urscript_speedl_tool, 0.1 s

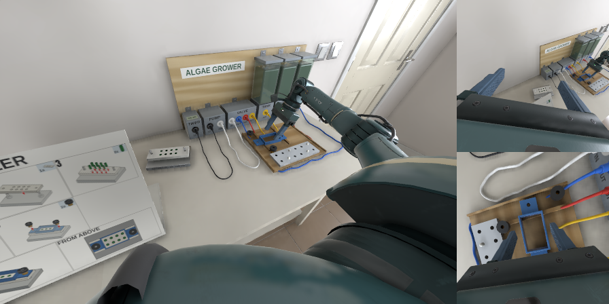R 197 409 561, -42 90 -14, -34 -1 94, 68. L -325 -32 186, 5 35 94, 95 26 -15, 110. Base. Head -26 43. Camera 1328, 0 69 73, 100 0 0

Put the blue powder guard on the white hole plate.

speedl(in_tool([-0.020, 0.002, 0.053, 0.04, 0.01, 0.03]), a=5) # right
rq_move(103) # right
speedl(in_tool([0.000, 0.000, 0.000, 0.00, 0.00, 0.00]), a=5) # left
rq_move(0) # left
set_base([0.000, 0.000, 0.00])
set_head([0.00, 0.00])
